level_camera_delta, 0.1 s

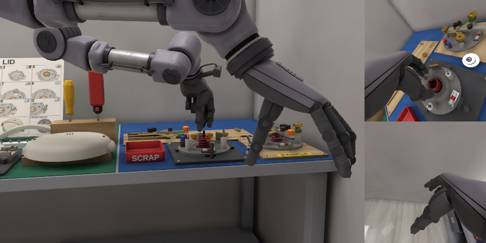R 151 140 492, 0 100 0, 95 0 -30, 96, tips 15 -12 123, 26 105 124, 5 106 125, -16 106 122, -40 102 103. L 55 181 1006, 0 100 0, -36 0 -93, 43, tips 15 -18 124, 23 -76 125, 5 -76 125, -11 -40 66, -27 -38 59. Base. Camera 253, 0 17 99, 100 1 0

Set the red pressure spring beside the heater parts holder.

R500500500500500500500 L500510501500500499501t500500500i500500500m500500500r500500499l500500500 B500500500
